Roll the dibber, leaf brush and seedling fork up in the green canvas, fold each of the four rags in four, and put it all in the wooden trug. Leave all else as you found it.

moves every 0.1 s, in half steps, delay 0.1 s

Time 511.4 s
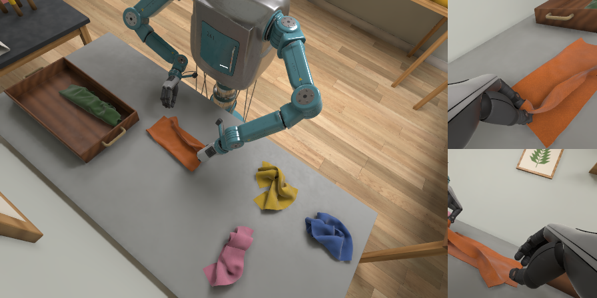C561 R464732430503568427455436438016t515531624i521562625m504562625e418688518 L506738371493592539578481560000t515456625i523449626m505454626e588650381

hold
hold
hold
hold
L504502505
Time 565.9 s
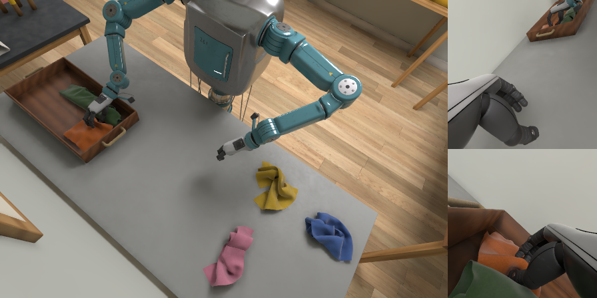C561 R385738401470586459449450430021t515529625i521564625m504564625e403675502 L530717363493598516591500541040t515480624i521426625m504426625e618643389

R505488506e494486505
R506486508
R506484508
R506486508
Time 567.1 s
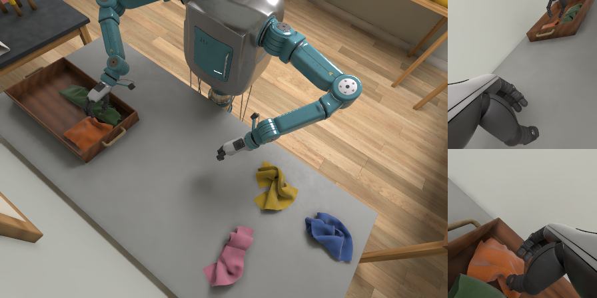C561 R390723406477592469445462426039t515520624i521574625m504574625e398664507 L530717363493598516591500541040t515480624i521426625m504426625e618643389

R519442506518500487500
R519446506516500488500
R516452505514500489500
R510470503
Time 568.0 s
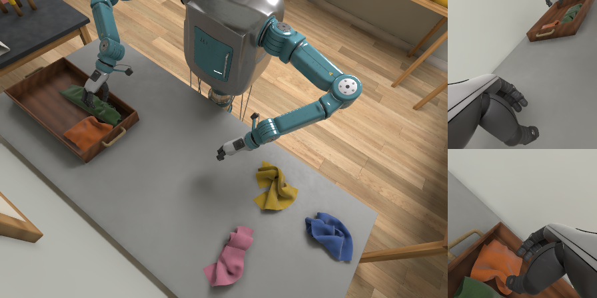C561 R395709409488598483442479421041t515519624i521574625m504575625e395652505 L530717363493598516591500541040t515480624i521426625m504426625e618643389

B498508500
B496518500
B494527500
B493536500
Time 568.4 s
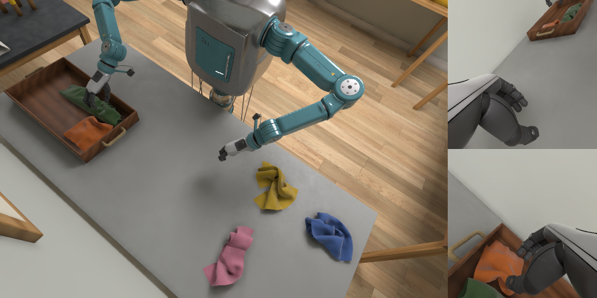C561 R398710407488598483442479421041t515519624i521574625m504575625e399652504 L533717362493599516591500541040t515480624i521426625m504426625e622643388

B491544500
B489550499
B488556499
B487561500
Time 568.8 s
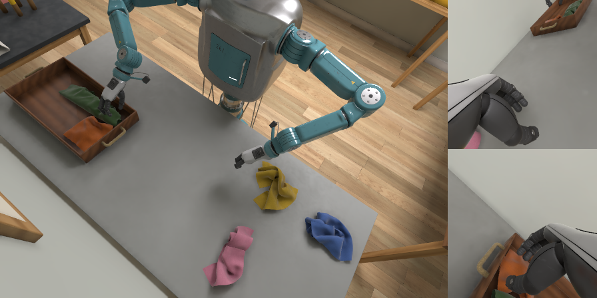C561 R415710400488598483442479421041t515519624i521574625m504575625e416652496 L551717354493598516591500541040t515480624i521426625m504426625e639643380

B487564500
B486566500
B486567500
B486566500
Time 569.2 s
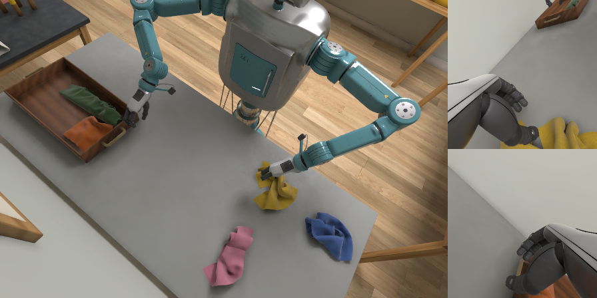C561 R442709388488598483442479421041t515519624i521574625m504575625e442652485 L577717342493598516591500541040t515480624i521426625m504426625e665643368

B486564499
B487562499
B488558500
B489552500
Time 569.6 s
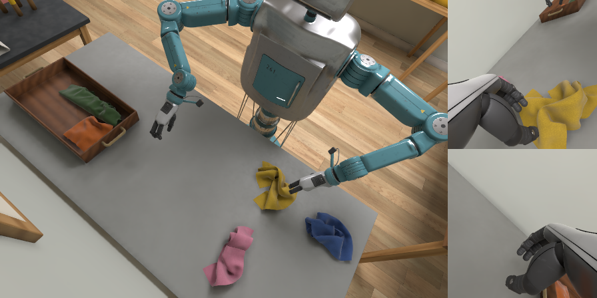C561 R468709376488598483442479421041t515519624i521574625m504575625e468652473 L603717331493598516591500541040t515480624i521426625m504426625e691643356

B490545500
B492538500
B494530500
B496521500
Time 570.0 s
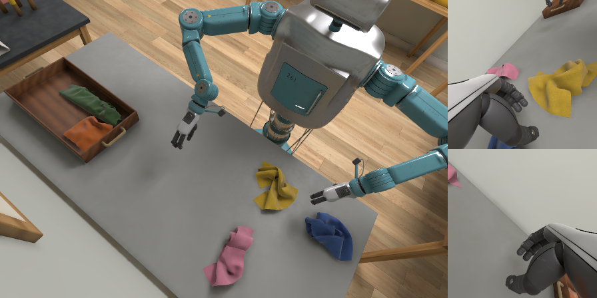C561 R487709368487598483442479421041t515519624i521574625m504575625e488652465 L622717322493598516591500541040t515480624i521426625m504426625e710643348

B497512500
hold
hold
hold
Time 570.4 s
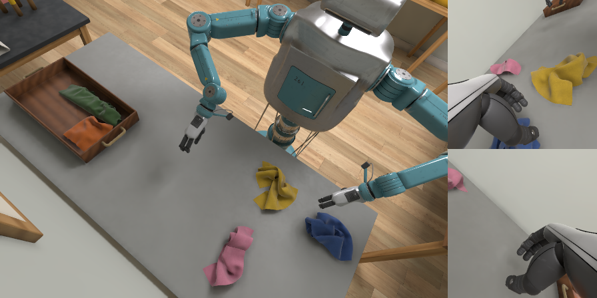C561 R493709365487598483442479421041t515519624i521574625m504575625e493652462 L628717319493598516591500541040t515480624i521426625m504426625e716643345

hold
hold
hold
hold
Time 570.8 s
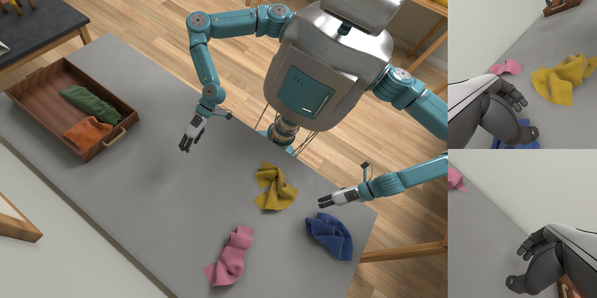C561 R493709365488598483442479421041t515519624i521574625m504575625e493652462 L628717320493598516591500541040t515480624i521426625m504426625e716643345

R516502505502492499500
R533504511503484500500
R545504514504478499500
R551506515506476498500
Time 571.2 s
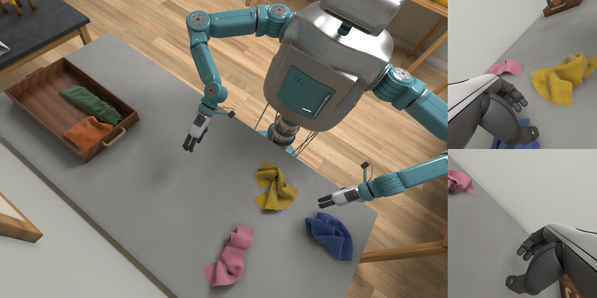C561 R497710367489598483448480417041t515519624i521574625m504575625e493651463 L628717320493598516591500541040t515480624i521426625m504426625e716643345

R558506517506472498500
R563506518506470498500
R567506520506468498500
R570508520506466498500e498490504
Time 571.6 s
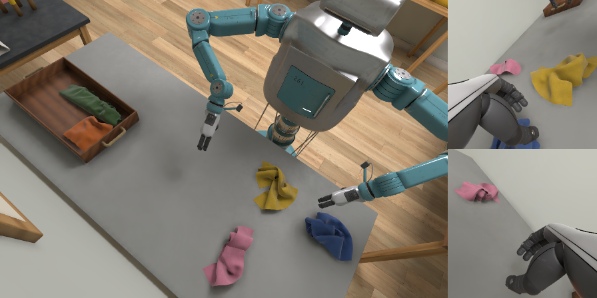C561 R510711371493599486465484407041t515519624i521574625m504575625e493651466 L628717320493598516591500541040t515480624i521426625m504426625e716643345

R570508520508466497500
R570508520508466497500
R569506519508468497500
R566506518506470498500
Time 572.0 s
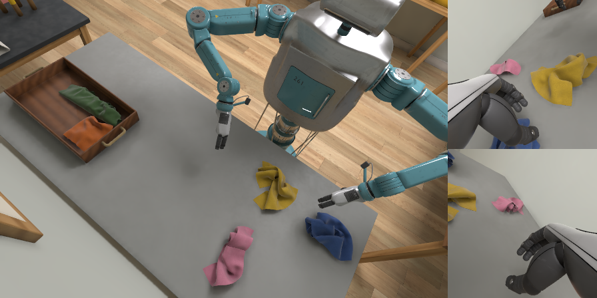C561 R524713375497599489489489401041t515519624i521574625m504575625e493650466 L628717320493598516591500541040t515480624i521426625m504426625e716643345

R560506518506470498500
R555508517506472498500
R548506514506478498500
R540504510504482499500
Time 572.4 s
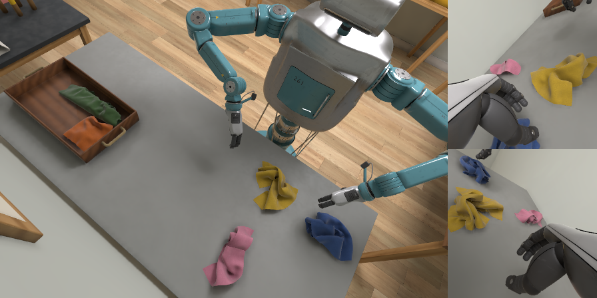C561 R537714379500600493509493401041t515519624i521574625m504575625e493649464 L628717320493598516591500541040t515480624i521426625m504426625e716643345

R525502507502488499500
hold
hold
hold
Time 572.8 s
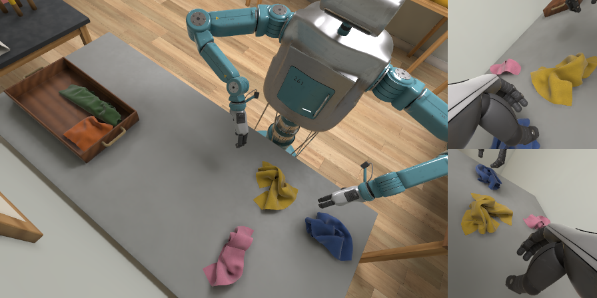C561 R541714380501600495516494401041t515519624i521574625m504575625e493649463 L628717320493598516591500541040t515480624i521426625m504426625e716643345

hold
R521508492501494502500t500503500i500498500m500498500 L488506511497500500500t500497500i500503500m500502500
R545516484503488500500t500505500i500495500m500496500e508506454 L477512522496502498500t500495500i500505500m500505500
R562522479503482500500m500496500e513510440 L469518528495502496500
R566524478501480502500t500501500i500499500m500500501e516514438 L467522529493502498500i500502500m500501500
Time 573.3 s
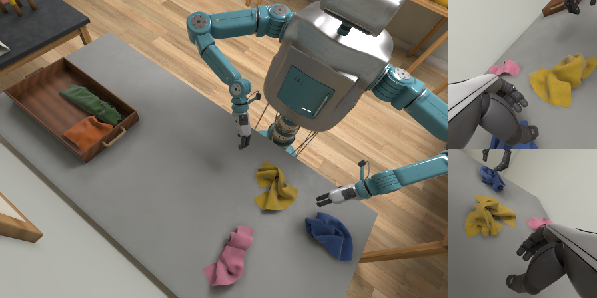C561 R545716379501600496520495402037t515521624i521573625m504573625e494650458 L626718322494599514592500540036t515478624i521428625m504427625e714643344

R571528478501478502500t501506499i500497499m500499500 L465524533493502498500t500500501i500501500m500501500
R572530476503476500500t500501500i500499500 L462524536493502498500t500498500i500502500
R571530475503474500500t501506499i500495499m500497499 L461524534492502496500t501493499i500506499m500503500
R569532476503474500500t500498501i500500501m500498500 L464526532490504497500t500499500i501500500m500501500
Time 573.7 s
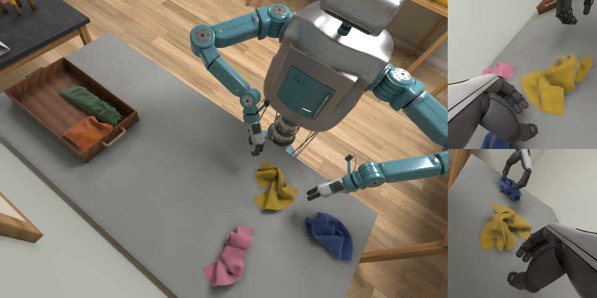C561 R560722374500600497535497406029t515526624i521569625m504571625e498654445 L618723328496599510592500539031t515476625i521431625m504430625e708645339

R561534478503472500500t500503500i500499500 L467528529490504497500t500501500
R552534479503472500500t499497501i500502501e532502446 L471530524490502497500
R537532483500474500500t500498500e528494454 L477530519490502497500t500502500i500499500
R528530487500478500500e524498465 L481530514493502498500
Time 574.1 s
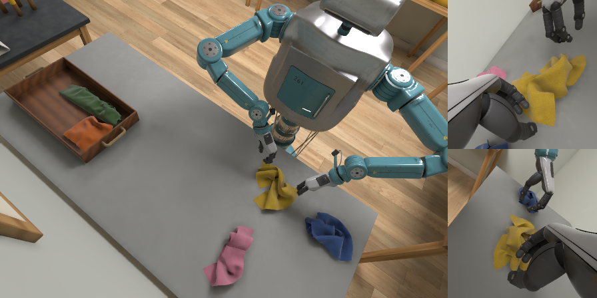C561 R573729370500600500553500415027t515527624i521568625m504569625e505656432 L611729334499600503593500537028t515475624i522431625m504431625e700649334

R520532490500486500500 L486530511496502498500
R516530491 L489528506
R510528493 L491528504
R508526494 L492526503
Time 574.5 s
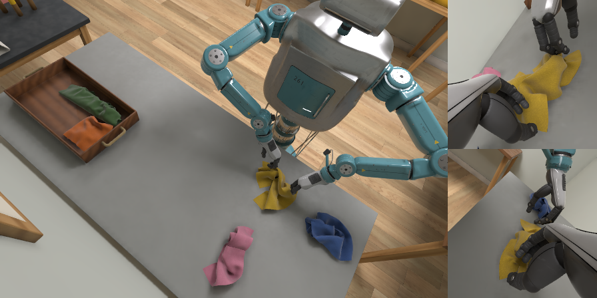C561 R577735367500600500562500421030t515524624i521569626m504569625e510658426 L608735336500600500593500536029t515475624i521431625m504431625e695653333

R506526495 L494524502
R505522496 L494522499
R502518499 L496520498
R500516500 L496516498
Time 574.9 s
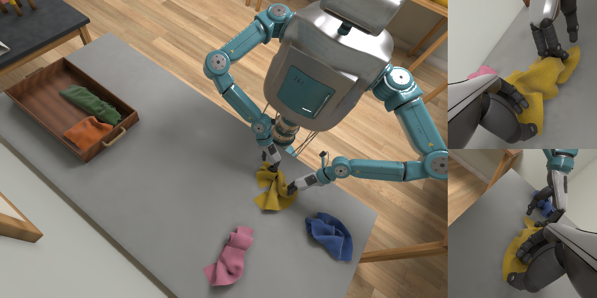C561 R579740366500600500562500421030t515524624i521569626m504569625e512662425 L607740336500600500593500536029t515475624i521431625m504431625e692657332

R500510500 L499510498
L500504500
hold
hold
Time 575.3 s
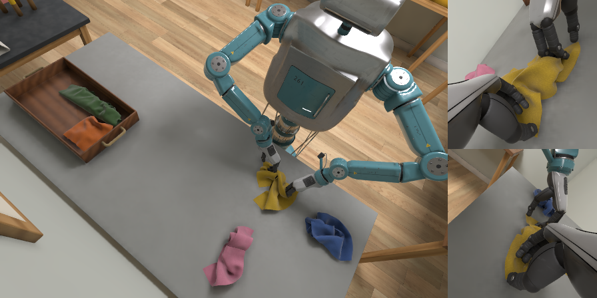C561 R579742366500600500562500421030t515524624i521569626m504569625e512663425 L606743336500600500593500536029t515475624i521431625m504431625e691658332

R500502500 L500502500
R500504500 L500504500
L500504500
R500504500 L500506500
L500506500
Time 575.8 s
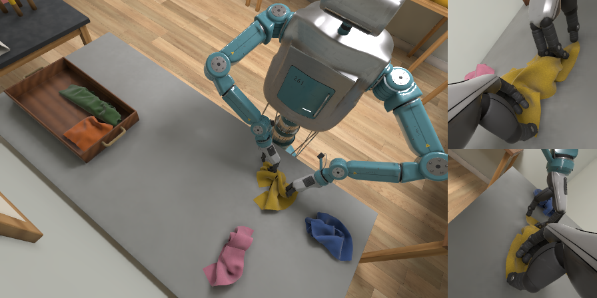C561 R579743366500600500562500421030t515524624i521569626m504569625e512664425 L606743336500600500593500536029t515475624i521431625m504431625e691658332

R500504500 L500508500
R500506500t500501500i500498499 Lt500499500
Rt500505499i500496499m500499500 Lt501494499i500502500m500501500
R500506500503500500500t501510498i500493498m500498499 Lt501489498i500505499m500503499
Rt501513497i500492498m500497499 L503506500t501486497i499507498m501504499
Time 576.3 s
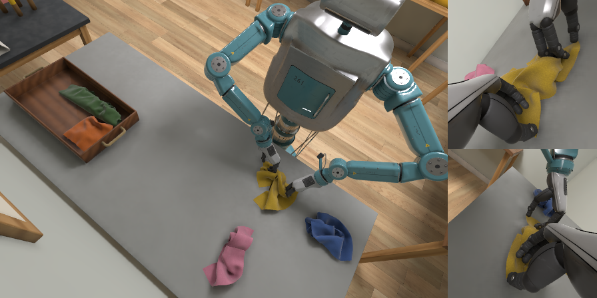C561 R579743366500600499562499421028t515525624i521567625m504568625e512664426 L606743336500600500593500536029t515475624i521432625m504431625e691659332

Rm500497500 L503504500i499507498
Ri500495499 L503504500t500493498m500503499
R498504501m500498501 L500504500t500497500i500502500m500502500
R498506501t500500501i500499501 L500506500t500501501
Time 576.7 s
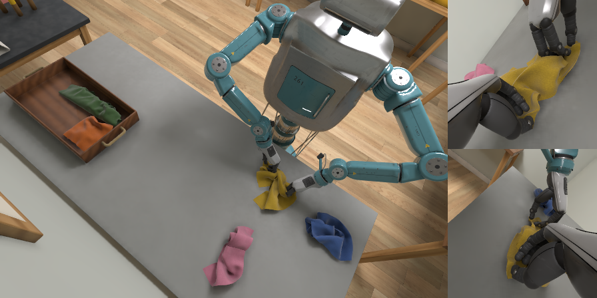C561 R579743366500600500562500421010t516537621i521560623m504565624e513664425 L606744336500600500593500536010t516462621i520439623m505436624e691659332

Rt499497501i500501501 Lt500503501i501499501m500500501
Rt499496502 Lt500504501m500500501
Rt500501500i500499500m500499500 Lt500499500i500501501m500501501
Rt500503500i500498500 Lt500496499i500503500m500502500
Rt500506498i500496499m500497500 Lt500495499m500502500
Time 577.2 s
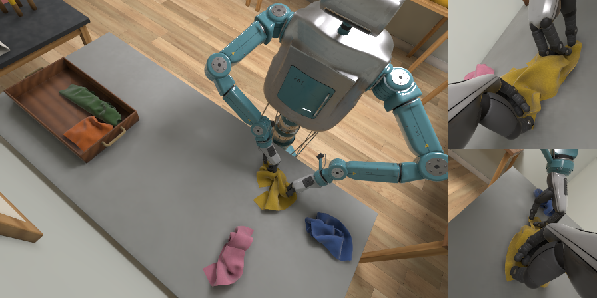C561 R579743366500600500562500421010t516536623i521559624m504563624e513664425 L606744336500600500593500536008t516463622i521441624m504438624e691659332

Rt500506498 Lt500495499i500503499m500503500
Rt500506498i499496499m500497500
R498506501 Lt500497499i500502500m500502500
Li500503500
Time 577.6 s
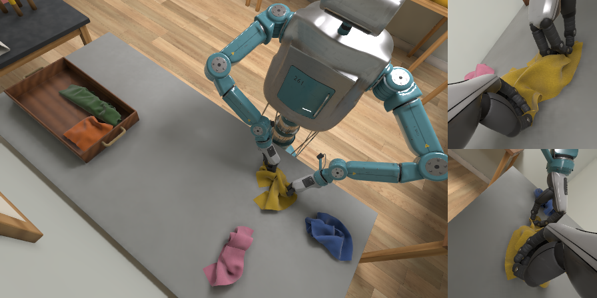C561 R579744366500600500562500421000t516542621i521555623m504559623e513664425 L606744336500600500593500536001t516459621i521443623m504441623e691659332

R498506501i500498500 Lt500497499m500501500
Ri500498500m500499501 Lm500502500
Rt501502500 Lt500496499i500503499
Ri500498500
Rt500503500i500497499m500499500 Lt500495499
Rm500499500
Ri500497499m500498500
Rt500503499 Lm500502500
Li499504499
Ri500496499
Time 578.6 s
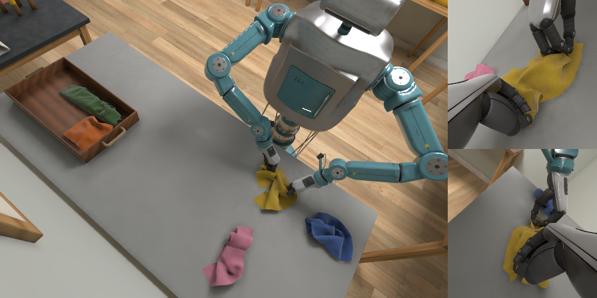C561 R579744366500600500562500421000t515544621i521553623m504556623e513664425 L606744336500600500593500536000t516458622i521444624m504443624e691659332

Lt500495498
Rt501504499m500499500 Li500505499
hold
L503506500
R498502501m500499500 L503502500t501494498m500502499
R497498502 L503498500
R498494501 L502494499
R498488501t501504499i499496499m500499500 L499488498
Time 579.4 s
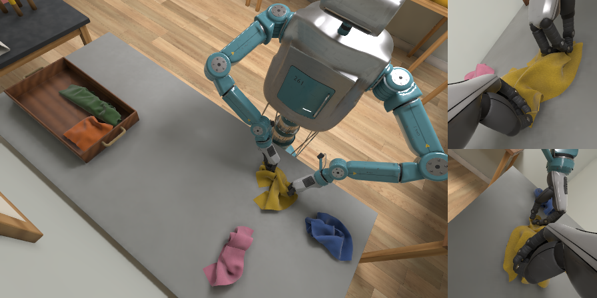C561 R579743366500600501562501421000t515544622i521553624m504555623e513664425 L606743336500600500593500536000t516459622i521444624m504444624e691659332

R498484501 L497484500
R497484500t501505498m500499500 L497482500
R497482500i500494498m500499500 L499480498
R497478500500502500500t500495502i501501501m500501502 L499480498
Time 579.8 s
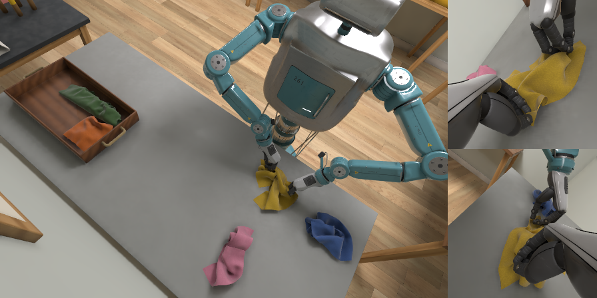C561 R578740366500600501562501421000t515544622i520553624m504554623e512662425 L606740336500600500593500536000t516459622i521444624m504444624e692657332

R497484500t501497503i501498501m500498502 L499486498
L500494500
Rt501502501i500496500m500495500
Rt500505500i500495499m500495500 L500500500
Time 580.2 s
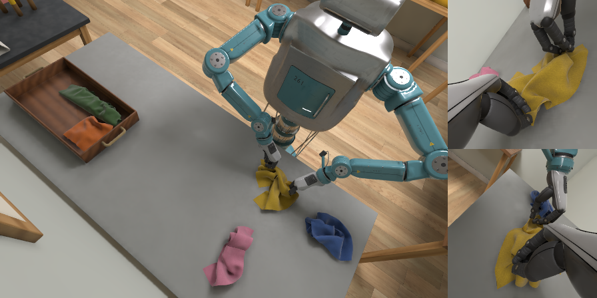C561 R578737366500600501561501421000t515540625i522552626m504553625e511660426 L606738336500600500593500536000t516459622i521444624m504444624e692656332

R501500502t500497500i500504500m500504500
R501498504500496500500t500490500i500510500m500511500
R499498508500492500500t501485499i500512499m500517500
R499498508500490500500t500484500i499516500m500515500
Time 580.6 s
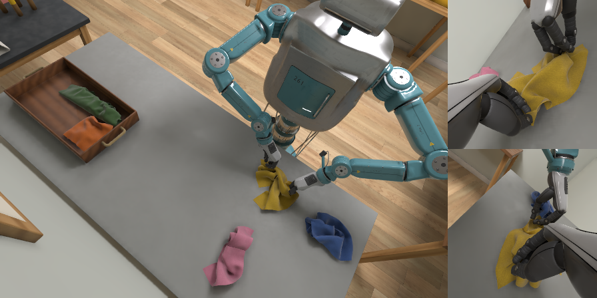C561 R578737367500600501562501422006t515536625i522557626m504557625e511660426 L606738336500600500593500536000t516459622i521444624m504444624e692656332

R500498510500488500500m500510500
R501498512500486500500
R503498510500484500500
R502498509500484500500
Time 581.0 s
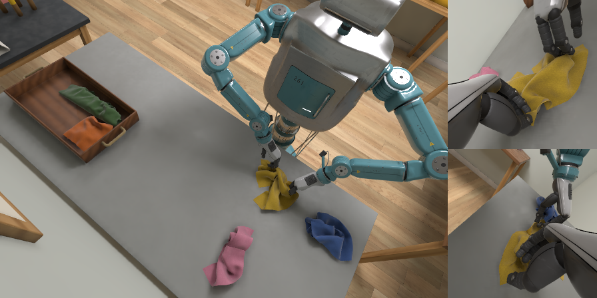C561 R578737369500600500569500428032t515523625i521570626m504570625e510657425 L606738336500600500593500536000t516459622i521444624m504444624e692656332

R502498509500484500500
R502500509500484500500
R500500507500482500500
R501500504500482500500
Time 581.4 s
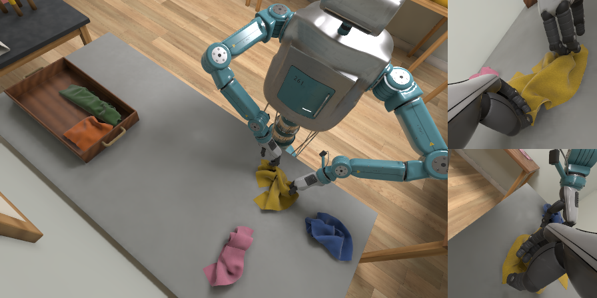C561 R578737371500600500577500436033t515523625i521570626m504570625e510652424 L606738336500600500593500536000t516459622i521444624m504444624e692656332

R502500503500482500500e507484490
R501500502500482500500
R501500502500484500500
R502504499500490500500
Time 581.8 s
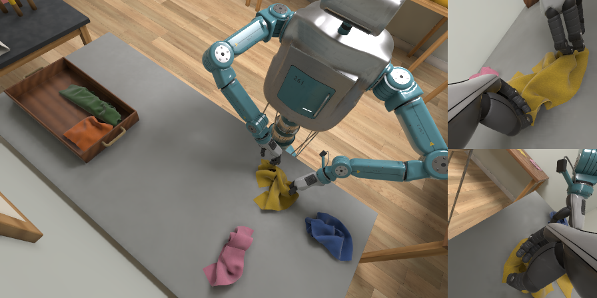C561 R578736371500600500585500447033t515523625i521570626m504570625e512649421 L606738336500600500593500536000t516459622i521444624m504444624e692655332

R505508496
R505512494500498500500
R505514494
R502516496
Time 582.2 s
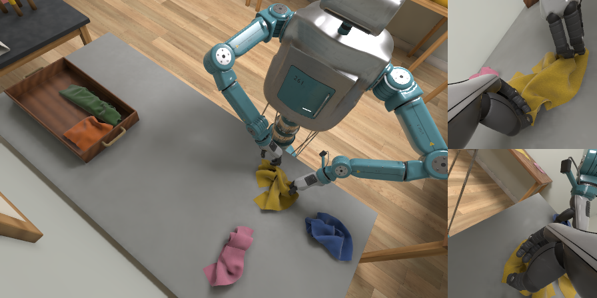C561 R579738370500600500587500450033t515523625i521570626m504570625e513650420 L606738336500600500593500536000t516459622i521444624m504444624e692655332

R503514498
R502512499
R502512499
R502510499
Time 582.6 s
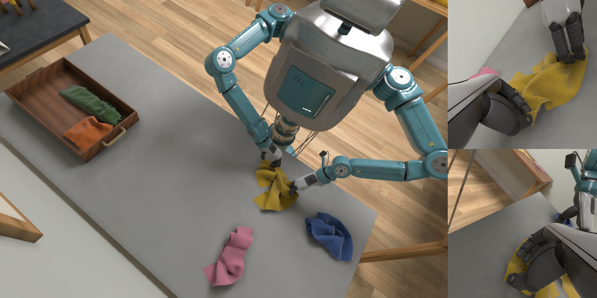C561 R580741370500600500587500450033t515523625i521570626m504570625e514653420 L606738336500600500593500536000t516459622i521444624m504444624e692655332

R500508500
hold
R499502498
hold
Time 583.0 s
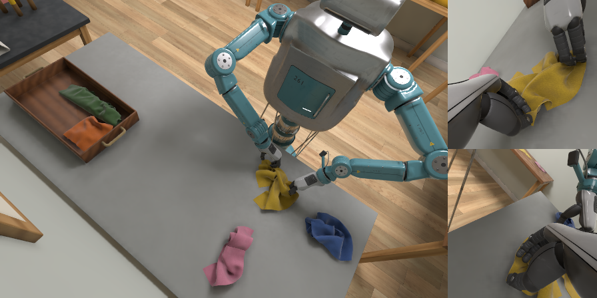C561 R580742370500600500587500450033t515523625i521570626m504570625e514654420 L606738336500600500593500536000t516459622i521444624m504444624e692655332

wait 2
R500502500
R500504500
R500506500
R500508500
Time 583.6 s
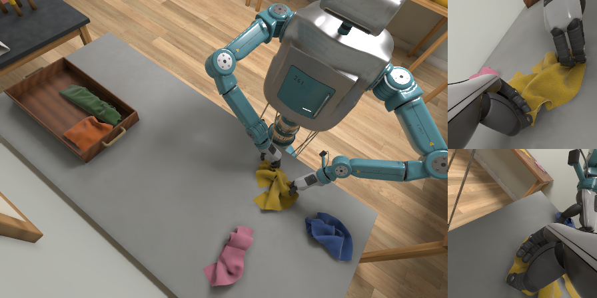C561 R580743369500600500587500450033t515523625i521570626m504570625e515654420 L606738336500600500593500536000t516459622i521444624m504444624e692655332

R500508500
R498508501t500504500i500499500m500499500
Rt500506499i500498500
Rt501511498i500495499m500497499
R500506503t501515496i500491498m500495499
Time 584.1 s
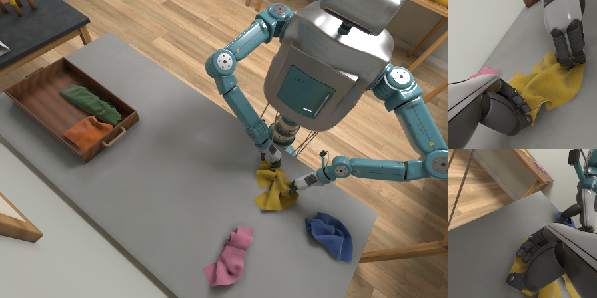C561 R580743369500600500587500450031t515524625i521570625m504569625e515655420 L606738336500600500593500536000t516459622i521444624m504444624e692655332

Rt501512497
Rt501508498i500494499
R498506501t500504499i500496499m500498499
Rt500503500m500498500
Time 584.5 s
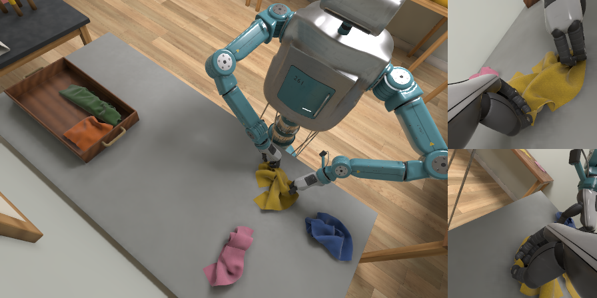C561 R580743369500600499587500450010t516538621i521561624m504565624e515655420 L606738336500600500593500536000t516459622i521444624m504444624e692656332

R498506501m500498500
R498506501t500501500i500499500
Rt500499501i500500501m500499501
R498508501t499497501i500501501m500500501
Rt499496501i500502501
Rt500502500i500499500m500498500
